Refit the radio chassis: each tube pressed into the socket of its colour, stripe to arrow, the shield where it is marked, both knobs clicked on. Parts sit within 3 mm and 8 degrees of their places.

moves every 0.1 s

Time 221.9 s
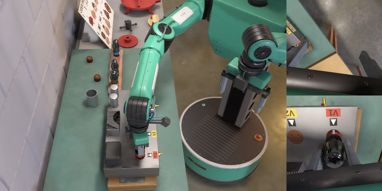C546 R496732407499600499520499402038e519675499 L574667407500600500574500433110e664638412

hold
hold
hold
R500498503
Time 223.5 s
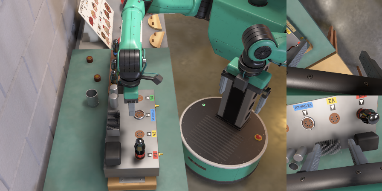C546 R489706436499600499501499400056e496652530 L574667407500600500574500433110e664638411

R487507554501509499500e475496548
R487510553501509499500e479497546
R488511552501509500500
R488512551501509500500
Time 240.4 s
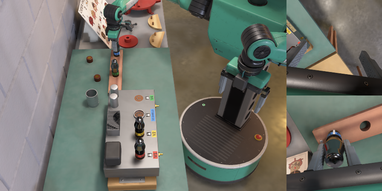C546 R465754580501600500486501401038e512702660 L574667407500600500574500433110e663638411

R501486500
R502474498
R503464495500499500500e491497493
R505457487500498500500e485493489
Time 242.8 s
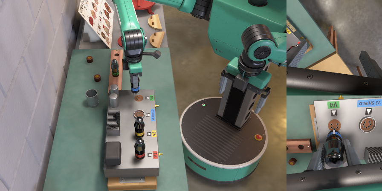C546 R492720478500600501517501401038e480655568 L574667407500600500574500433110e664638411

R513500450499497500500e511499447
R510503456500498500500
R506505465
R501506480
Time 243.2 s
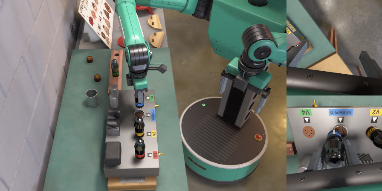C546 R496722459500600502520502402038e484655549 L574667407500600500574500433110e664638411

R498506491
R498504499
R499502501
hold
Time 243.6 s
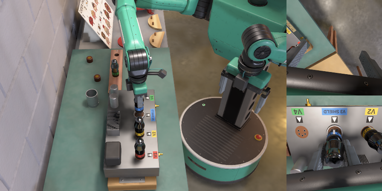C546 R496724456500600501520501402038e485657547 L574667407500600500574500433110e664638411

hold
hold
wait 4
R500499502
hold
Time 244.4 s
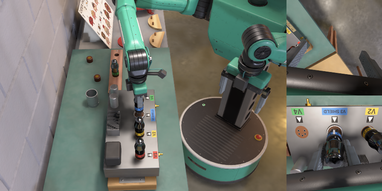C546 R495724456500600501520501402038e484657547 L574667407500600500574500433110e664638411

R500499502
hold
hold
R501503501
R501507501499501501500
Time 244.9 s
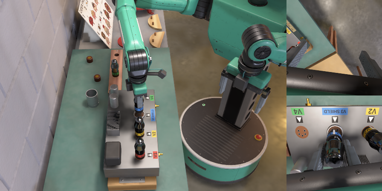C546 R495725456500600501520501402038e484657547 L574667407500600500574500433110e664638411

R501510501
R501509500
R501508500500501500500
R501508501
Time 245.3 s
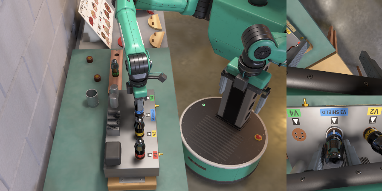C546 R495729456499600501518501402038e484659547 L574667407500600500574500433110e664638411

R501509501
R501509502
R500509502
R500508502
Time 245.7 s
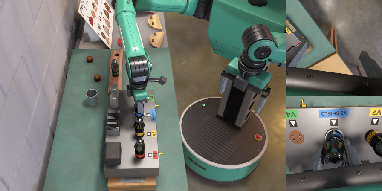C546 R496732456499600500518500402038e483660547 L574667407500600500574500433110e664638411

R500509502
R500511502
hold
hold
hold
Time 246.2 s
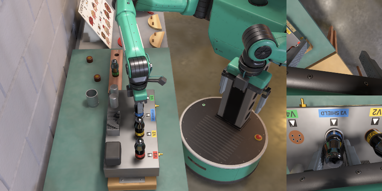C546 R496733456499600500518501402038e483661546 L574667407500600500574500433110e664638411

R501504502
R501498502e502496499
R501497502
hold
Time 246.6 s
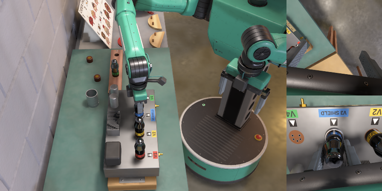C546 R495732456499600501518501402038e484660546 L574668407500600500574500433110e664638411

hold
hold
R501497502500500500518
hold
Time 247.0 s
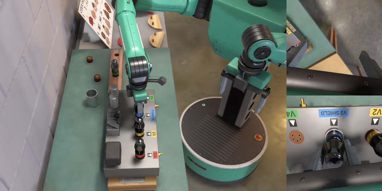C546 R495732456499600501518501402039e484660546 L574667407500600500574500433110e664638411

hold
hold
R500498501
R500493501
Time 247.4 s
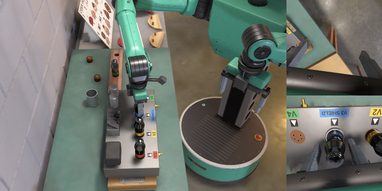C546 R496732456499600501518501402056e484659547 L574667407500600500574500433110e664638411

R501486501
R506476503
R512468506500499500500
R513467515500496500500
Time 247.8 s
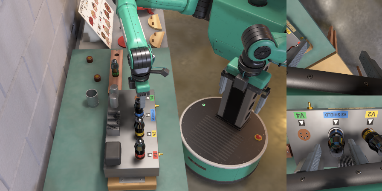C546 R499721458499600500519501402056e485655548 L574667407500600500574500433110e664638411

R510473525500493500500
R501483538500490500500
R492492548500487500500e489500544
R484501554500485500500e488506550
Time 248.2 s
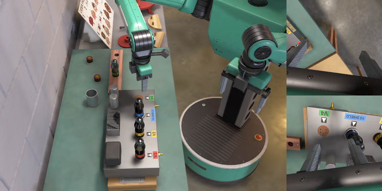C546 R498715474499600500535500406056e482653562 L574667407500600500574500433110e664638411

R481506553500484500500e490509551
R479510551501484500500
R478511550501485500500
R478513551501485500500
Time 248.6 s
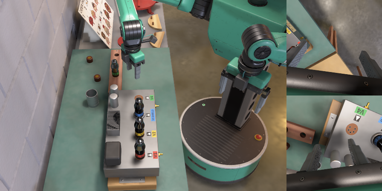C546 R489720496499600500555501417056e478658585 L574667407500600500574500433110e664638411

R478513550500484500500
R477512550500484500500e503519549
R477512550501484500500e506518548
R478512550501484500500e509518547
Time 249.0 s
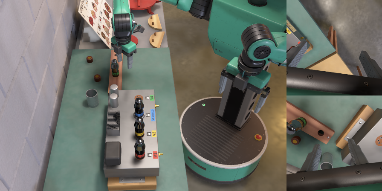C546 R479725517500600500574500432056e479667607 L574667407500600500574500433110e664638411

R479512549501485500500
R478512548500486500500
R479514547500487500500
R482515540500490500500
